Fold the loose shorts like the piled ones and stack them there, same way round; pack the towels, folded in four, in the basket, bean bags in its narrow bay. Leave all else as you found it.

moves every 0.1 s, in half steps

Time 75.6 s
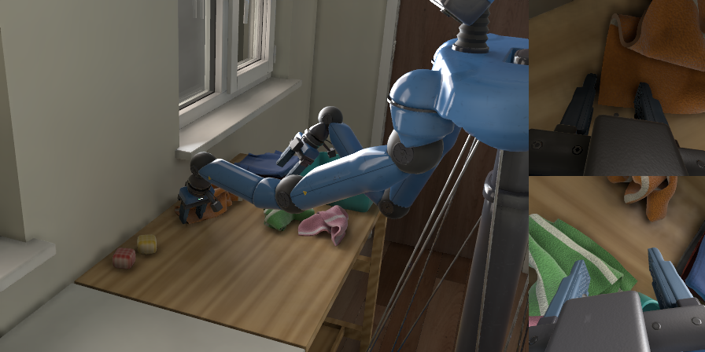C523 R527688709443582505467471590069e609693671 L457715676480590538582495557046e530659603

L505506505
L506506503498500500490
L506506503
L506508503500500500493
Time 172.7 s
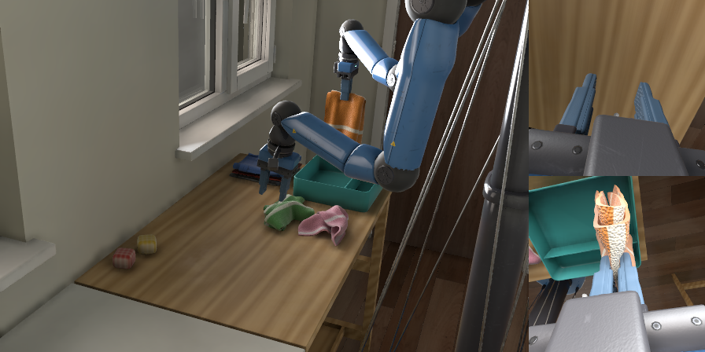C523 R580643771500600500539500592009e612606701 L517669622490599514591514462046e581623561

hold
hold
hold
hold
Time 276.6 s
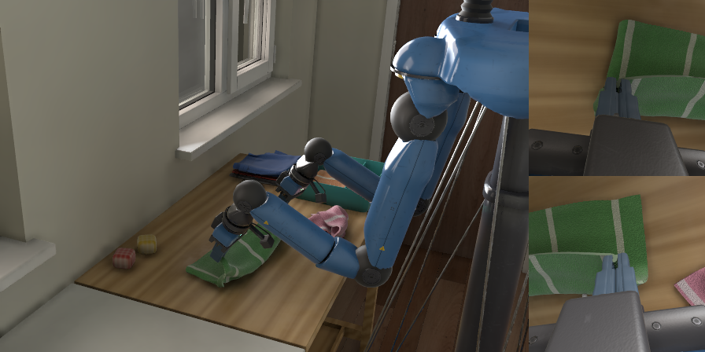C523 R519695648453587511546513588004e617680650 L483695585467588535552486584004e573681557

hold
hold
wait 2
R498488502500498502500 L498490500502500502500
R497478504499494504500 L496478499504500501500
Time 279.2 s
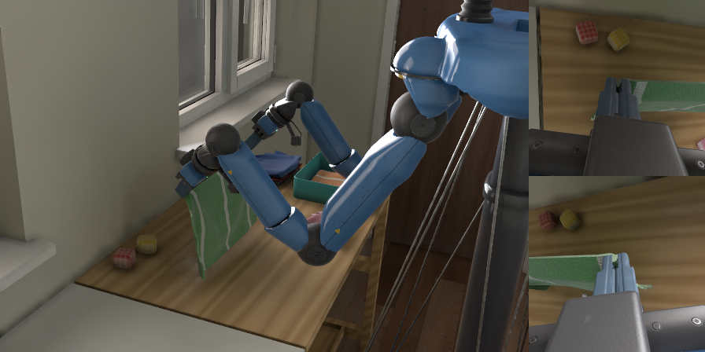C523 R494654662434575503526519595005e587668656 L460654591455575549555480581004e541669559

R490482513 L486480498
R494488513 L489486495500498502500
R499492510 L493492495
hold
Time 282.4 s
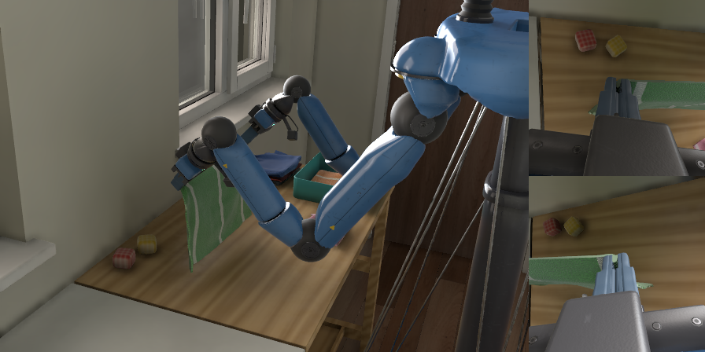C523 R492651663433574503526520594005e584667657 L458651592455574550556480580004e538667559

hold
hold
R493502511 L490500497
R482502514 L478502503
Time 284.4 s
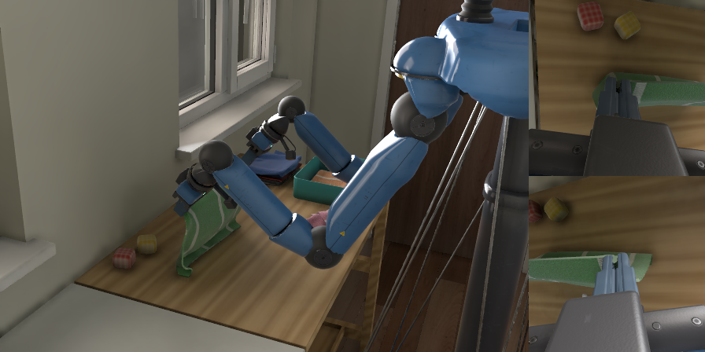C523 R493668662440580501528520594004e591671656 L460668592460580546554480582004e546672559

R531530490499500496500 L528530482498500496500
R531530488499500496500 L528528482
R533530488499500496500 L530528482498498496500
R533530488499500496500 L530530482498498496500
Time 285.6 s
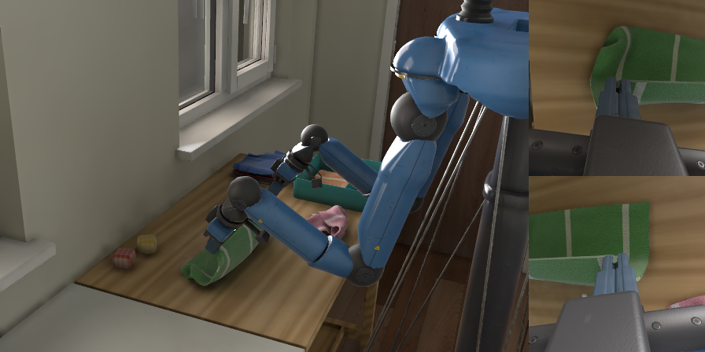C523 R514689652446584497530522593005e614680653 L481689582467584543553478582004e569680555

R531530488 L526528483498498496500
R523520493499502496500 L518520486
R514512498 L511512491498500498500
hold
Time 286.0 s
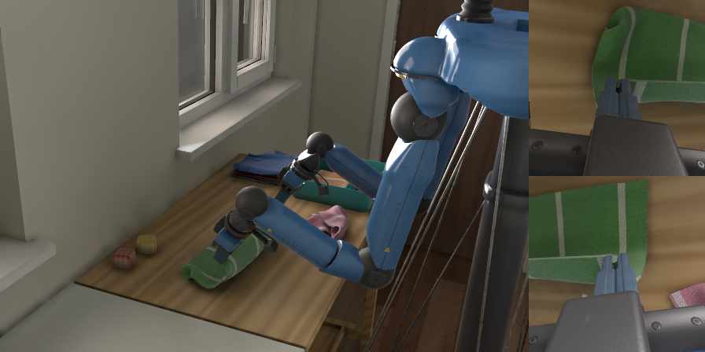C523 R518693650448586497531522593004e619681652 L486694580469585542552478583004e574681555

hold
hold
hold
R510500501 L505500493
R516500496500500498500 L511500491498498498500
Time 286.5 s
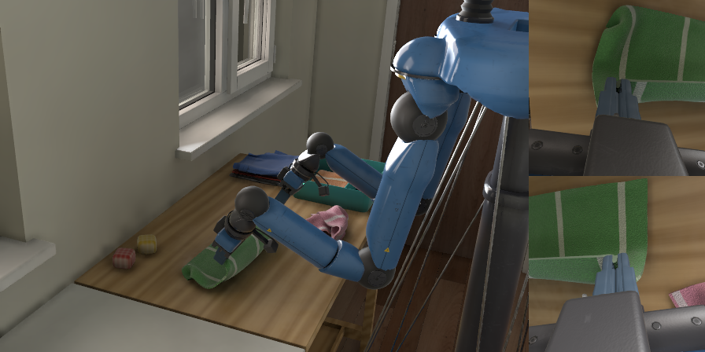C523 R519694650448586497531522593005e620681652 L486694579469585542552478583004e575681555

R523500493499500496500 L519500488496498497500
R529500490499502494500 L524498485495500495500
R531500488499502494500 L528498482
R531502488 L528498480498498496500
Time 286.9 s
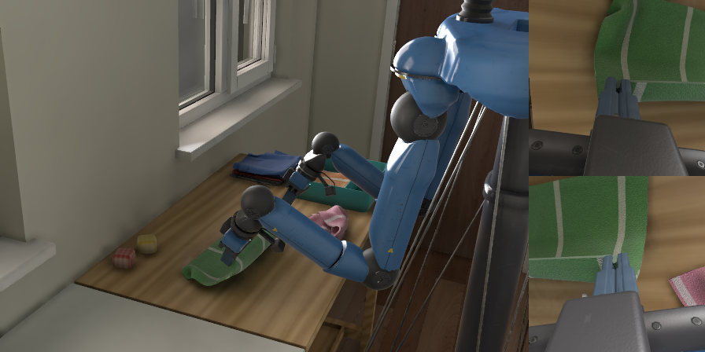C523 R524693647451587496531522592004e623681652 L491693577472587541551478583004e577681555

R531502488499500494500 L526498483495498495500
R531500488 L526500483
R529500488499502494500 L526500483498498496500
R531500488499502494500 L528500482498498496500
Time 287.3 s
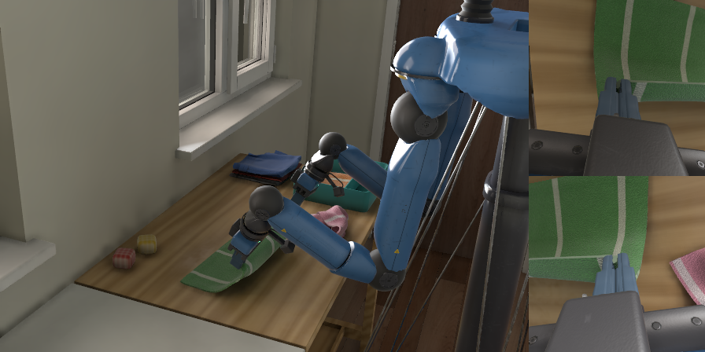C523 R530693644453588495532522592004e626682652 L497693574474588539550478584004e581682555

R531500488499500494500 L528500482
R529500490499500494500 L526500483498498500500
R525502493 L520498485498498502500
R517502494499502496500 L515500488
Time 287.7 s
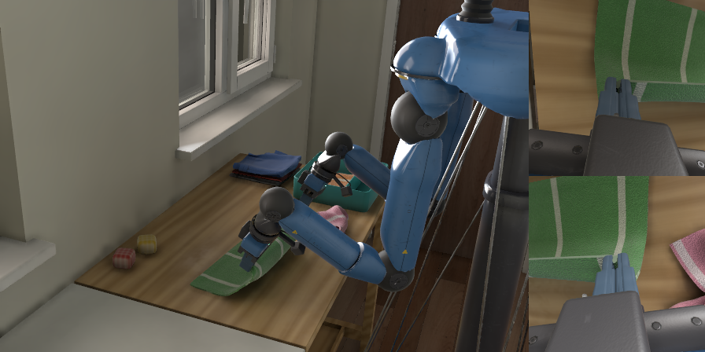C523 R535693641456590494532522592004e629682652 L502693571474589538549479584004e586682555

R510500499 L507500493498498500500
hold
hold
hold
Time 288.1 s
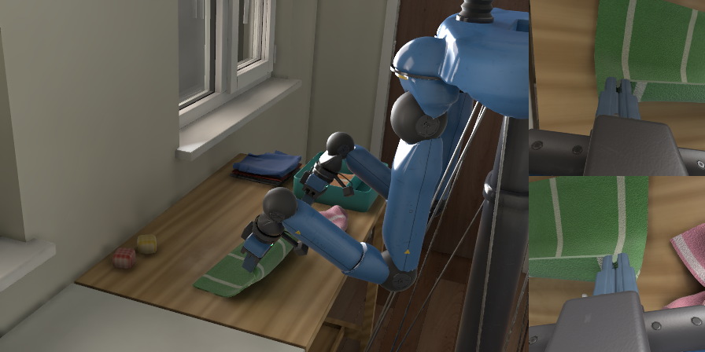C523 R536693641457590494533522592004e629682652 L503693570474589538549479585004e587682555

R501506504 L496504499
R497510506 L492508501498500498500
R489514511500502498500 L487512506498500496500
R486516514499502496500 L481514508497500494500
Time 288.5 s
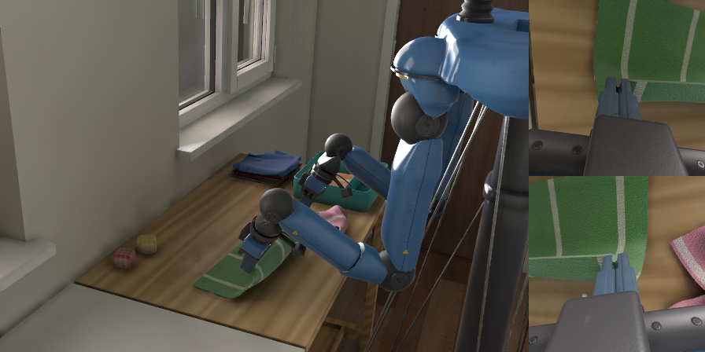C523 R535695642457590493533522592004e629682652 L502695571475589537549479584004e585682555

R484516514499502496500 L477516509497502494500
R482516514499502496500 L477516511497502494500
R482514516497502494500 L477514511497500494500
R482512516497502494500 L477512511495500495500
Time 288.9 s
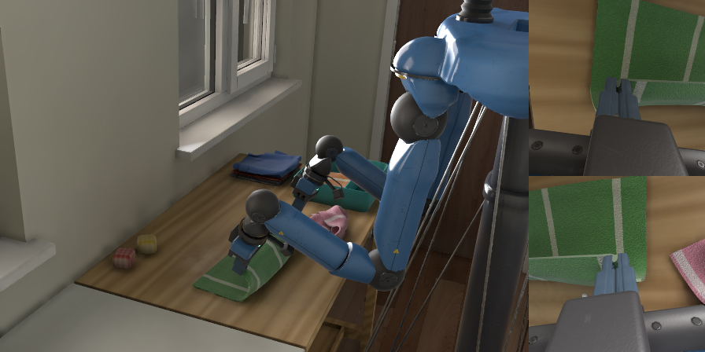C523 R531698644460591492535523591004e625681652 L497698574480591536549477584004e580682555

R482514516499502494500 L475512511495500495500
R480514517499502494500 L475512511497500492500
R480514517497502492500 L473512513497500492500
R478514517497502492500 L471514514495500495500
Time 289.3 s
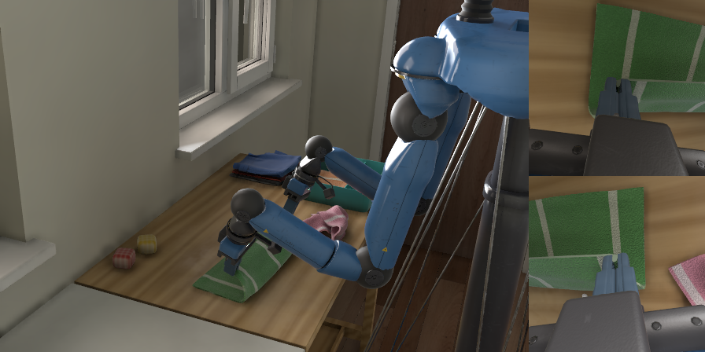C523 R526701647464593490536523590004e619681652 L492701577485593534549477584004e572681556

R476516519497502490500 L470514514495500495500
R474516519497502490500 L470514514495500493500
R474516519497502490500 L470516516495502491500
R476516519497504488500 L470516516493502491500
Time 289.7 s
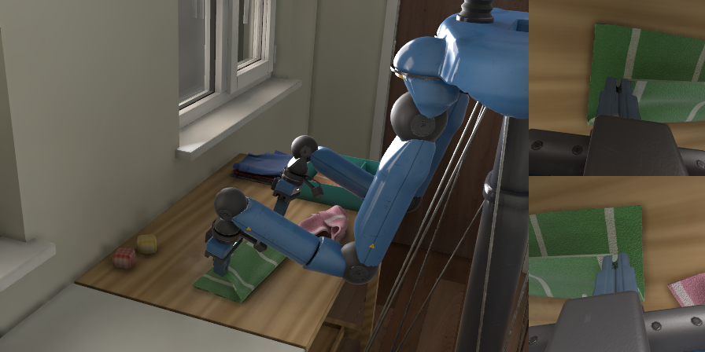C523 R520704650470594488538524589004e611679654 L485704581491594532548476584004e564679557

R478516519497504488500 L470514514493500491500
R478516517497502490500 L473514513495500491500
R480516517497502490500 L475514511495500491500
R482516516495502489500 L475514511495500491500
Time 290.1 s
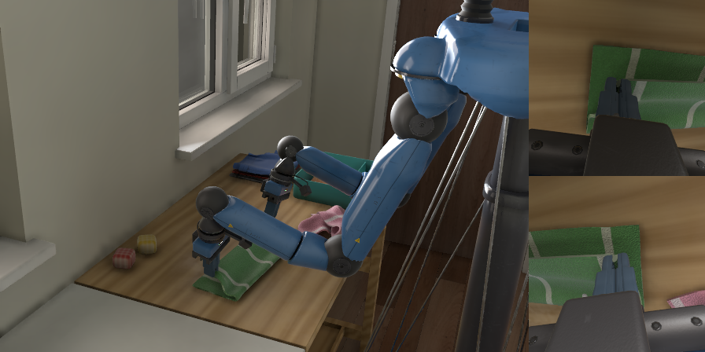C523 R514707654477596485541524588004e603677655 L479707585498596528547476585004e555676559

R482516516495502489500 L477514511493500491500
R484514514497502490500 L479514509493500491500
R487512512499502492500 L483512506495500493500
R493508509499502494500 L488508503497500494500
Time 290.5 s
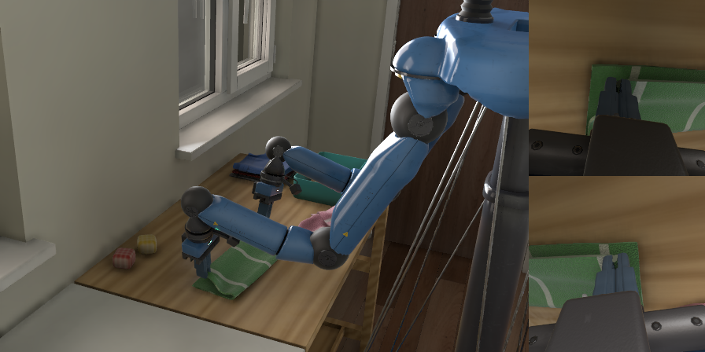C523 R510710656483597481543524587004e597674657 L475710587505597524546476586004e548673561

R499504506499502496500 L494504501
L498500498498500500500
hold
hold
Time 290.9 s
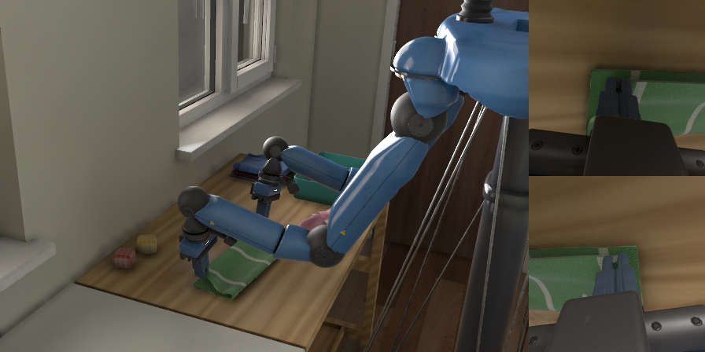C523 R510710657484597481543524587004e596673658 L474710588506597524546476586004e547672562

R502502500 L500500498
R502502498500502498516 L500502500498500500516
R502502500
R502502502502500500500
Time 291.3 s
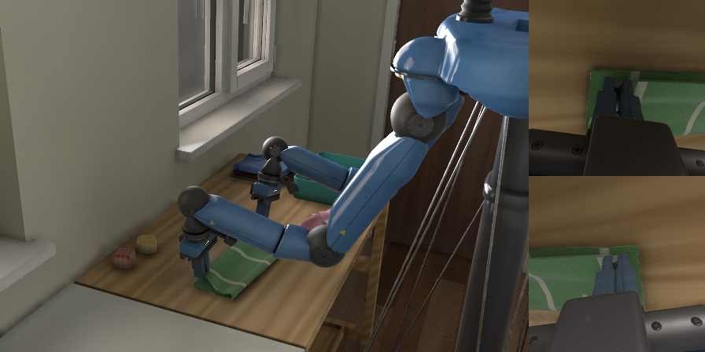C523 R510711657485597481544524586006e596673658 L474711588506597523546476586015e547672562

hold
L502500500
hold
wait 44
R500500500500500500520 L500498500500500500520
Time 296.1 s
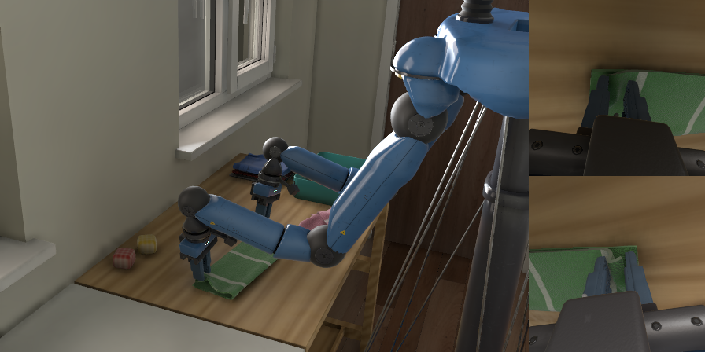C523 R510711657485597481544524587020e596673657 L474711588506597523546477586020e547672562

R502498502 L499498496
R503496506500500500535 L497496492500500500535
R505496509 L495494491
R507494511500500500529 L495494489500500500525
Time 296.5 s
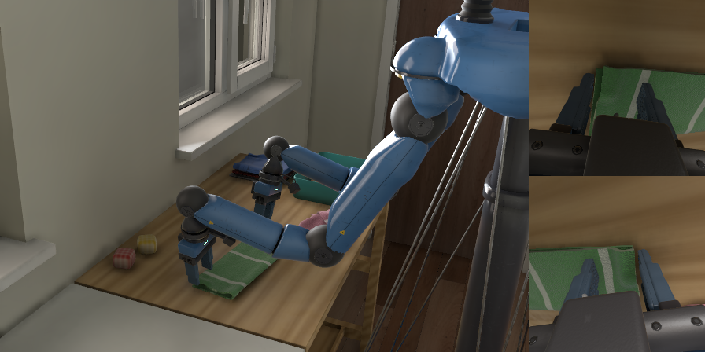C523 R511710658485597481544524587055e596673658 L473710586506597523546477586059e546672561

R508492513 L495492489
R506488513 L495490489
R505484509 L495484489
R505478507 L495478491
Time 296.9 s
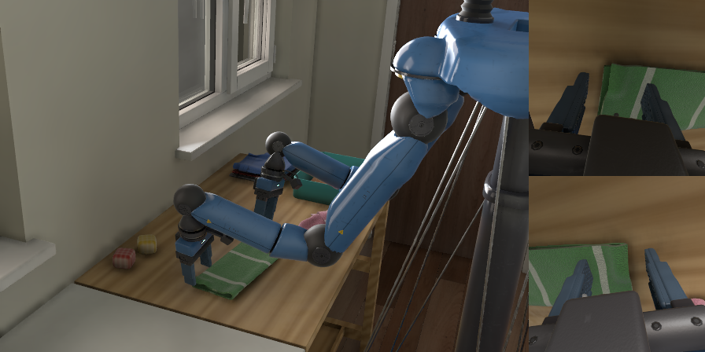C523 R512707661485597481544524587062e597674659 L472707584506597523546477586062e545671561

R503466506 L495470495
R502458504 L498478498
R502470502
hold
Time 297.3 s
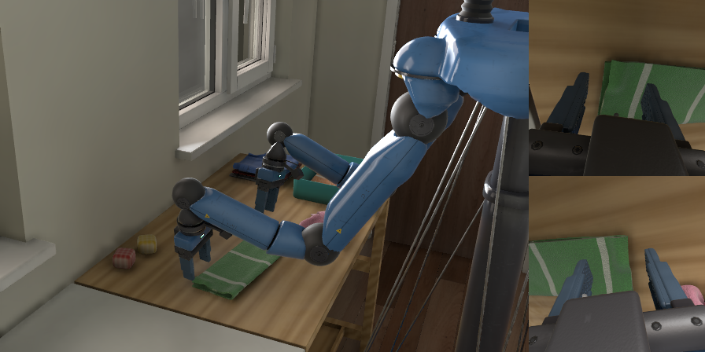C523 R512701661485597481544524587062e595673659 L471704583506597523546477586062e544670561

hold
hold
R496498486502500498500 L499496496500500502500
R492496469503500496500 L499494490499498504496
R489494449505500491500 L500492484497498506500
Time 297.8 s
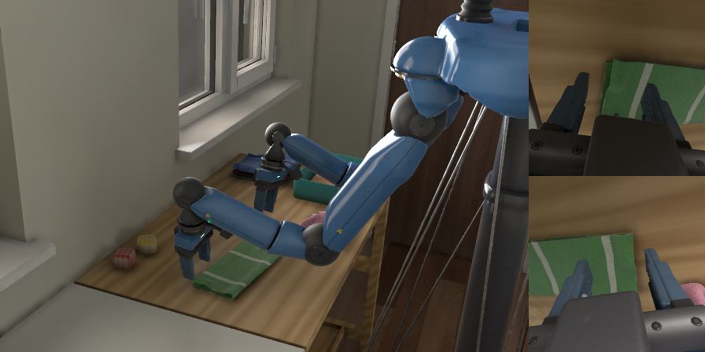C523 R511700658486597483544522587062e593672658 L471703583505597523546478586062e544671560

R488494439507500489500 L499492480497498508493
R485496433509500489500 L497490478497496510500
R485498433509500491500 L497490478495496511500
R485502433507500493500 L499490480495498509500
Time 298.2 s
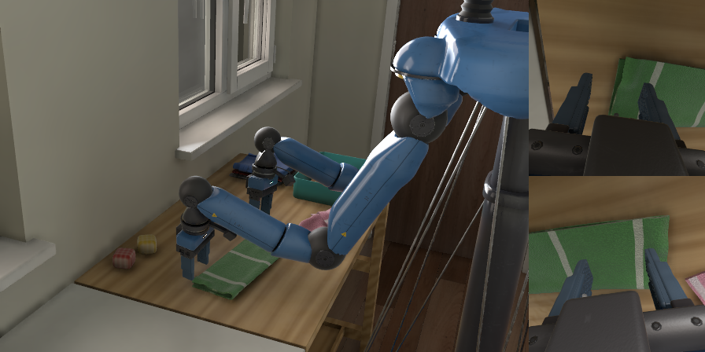C523 R508700644494599489546513588062e587669652 L471701578497598520545484588055e547672559

R486506435507500495500 L499490480495498509495
R484510436508500497500 L497490480495498511500
R486516435508500497500 L497490480497498510497
R486520435508500497500 L497490480497496508500
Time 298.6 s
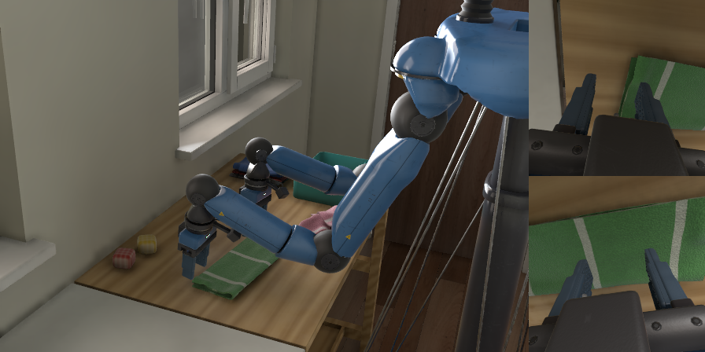C523 R505702631497600494546507588062e582665644 L471699574490598517545489589047e550674558

R486522437508500497500 L497490480495496509500
R487520449506500497500 L500492484497498508500
R491516465 L500494488499500506500
R498508482502500500500 L499496494498500502500
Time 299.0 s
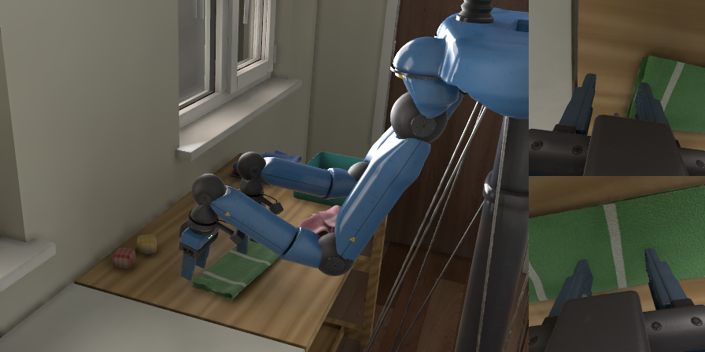C523 R503707618500600499546500589062e579662638 L470697570484598515544494590047e552675557

hold
hold
hold
R500508500
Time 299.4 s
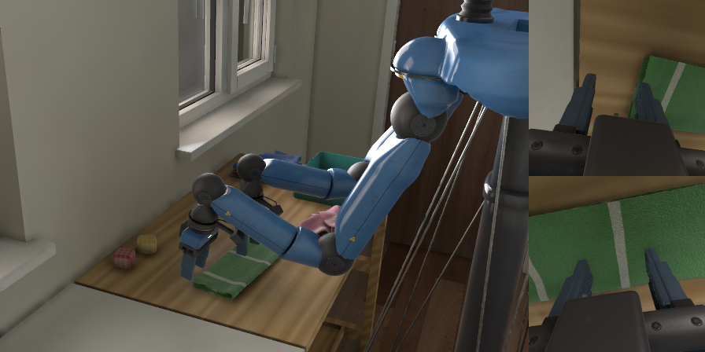C523 R502707618500600500546500589062e579661638 L470697570483598514543495590047e552674557

R500518500
R502524500
R502524502
R502520502
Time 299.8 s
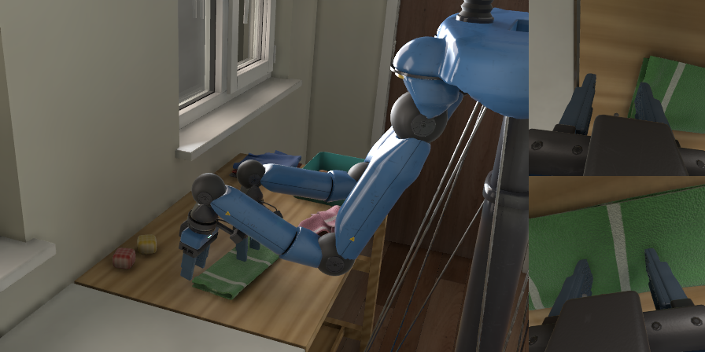C523 R503711618500600500546500589062e579662638 L470697570483598514543494590047e552674557

R500518500
R502514500
R502508500
hold
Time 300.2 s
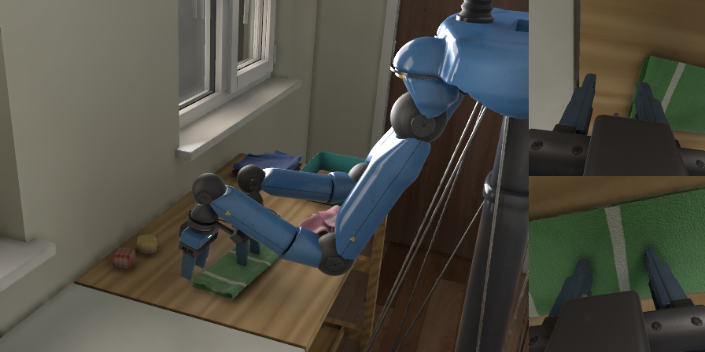C523 R503715618500600500546500589062e580662638 L470697570483598514543494590047e552674557

hold
hold
R500502500
R500504500
R500504500
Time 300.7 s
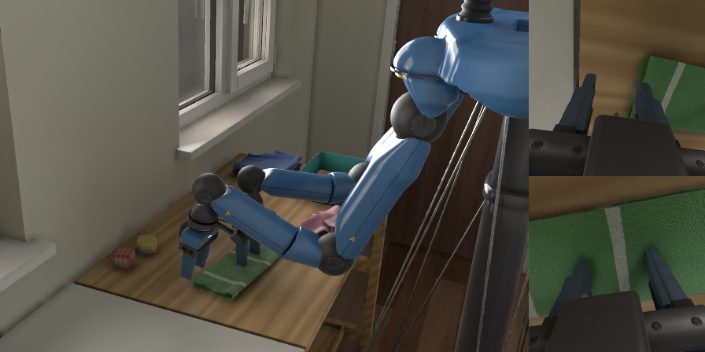C523 R503715618500600500546500589062e580662638 L470697570483598514543494590047e552674557

R500504500
R500506500
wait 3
R502504500500500500490
R502504500500500500490
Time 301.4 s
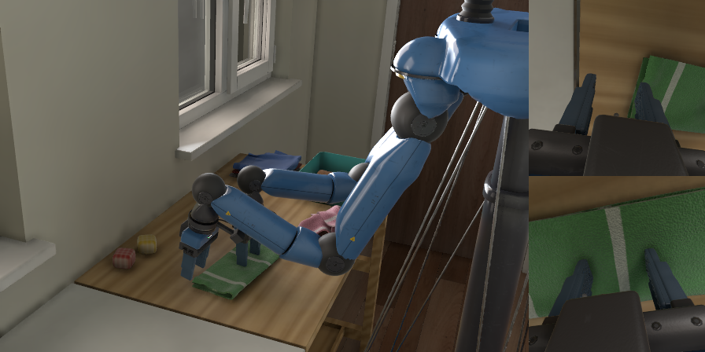C523 R503715618500600500546500589062e580662638 L470697570483598514543494590047e552674557

R500506500500500498490 L500500500
hold
R502506500500500500490
hold
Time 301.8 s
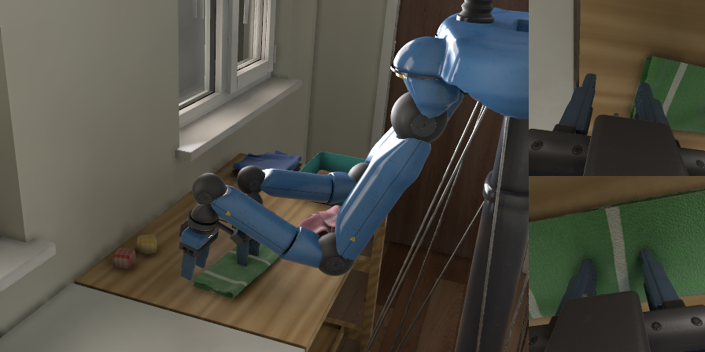C523 R503715618500600500546500589052e580662638 L470697570483598514543494590047e552674557

hold
hold
hold
R502508502
R502508502500500498490
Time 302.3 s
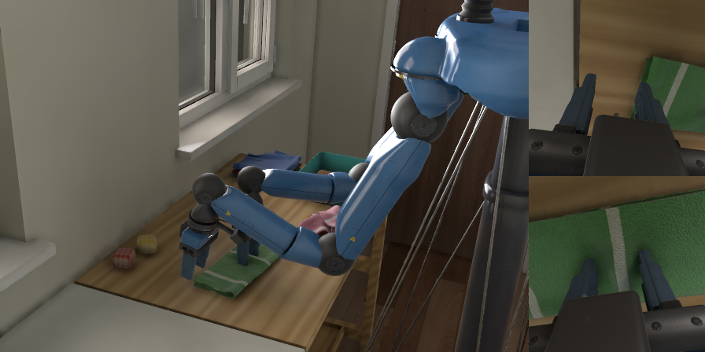C523 R503716618500600500546500589042e580662638 L470697570483598514543494590047e552675557

hold
R502508500500500500497
hold
hold
hold
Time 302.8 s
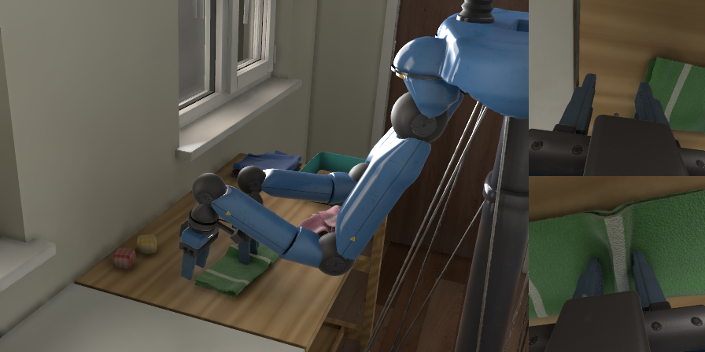C523 R503716618499600500546501589036e580662638 L470697570483598514543495590047e552674557

R502508502500500498490
hold
R502508502500500498497
hold
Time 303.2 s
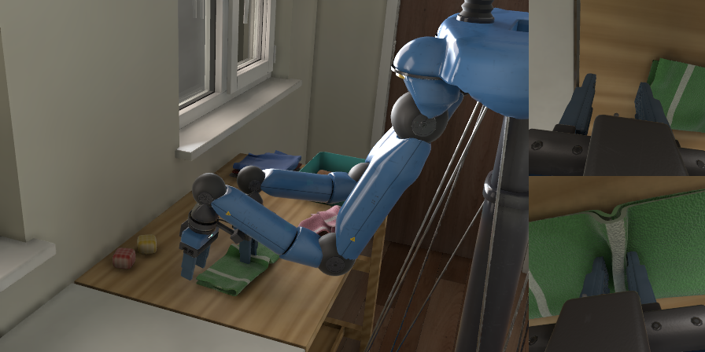C523 R503716618500600500546501589025e580662638 L470697570483598514543494590047e552674557

hold
R502510500
R502510500500500500490
R502508502500500500490
R502508500500500500495
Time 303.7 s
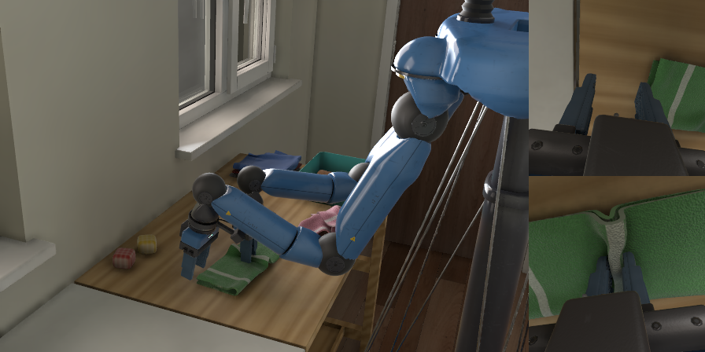C523 R503716618499600499546501589016e580662638 L470697570483598514543495590047e552674557

hold
hold
hold
R502508500
hold
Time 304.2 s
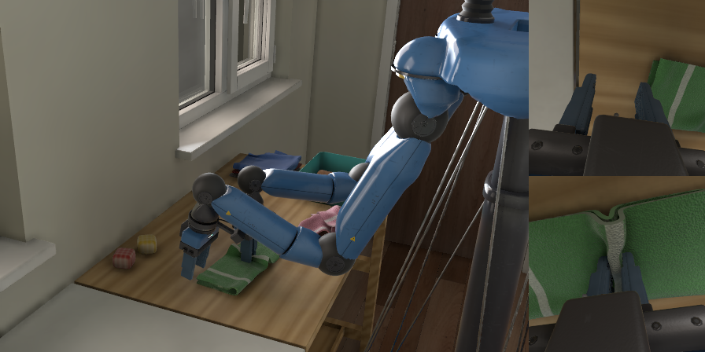C523 R503715618499600500546501589015e580663638 L470697570483598514543495590047e552674557

R502508500500500498493
R502508500500500498493
R502508500500500498494
R502508500500500500494
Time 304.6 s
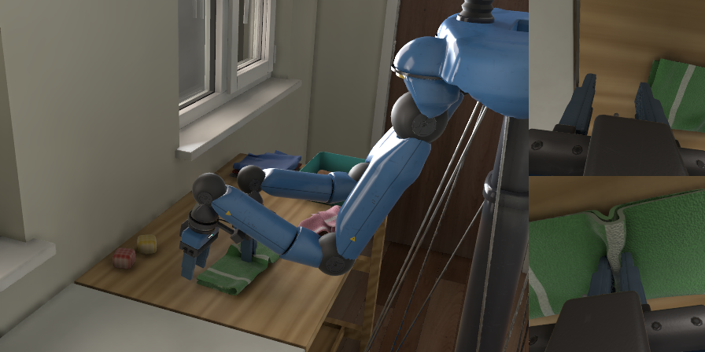C523 R503715618500600499547501588012e580662638 L470697570483598514543495590047e552674557

R502508500500500500494
hold
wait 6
R500504498 L500496500
R500490498e500482498 L500484500e500484500
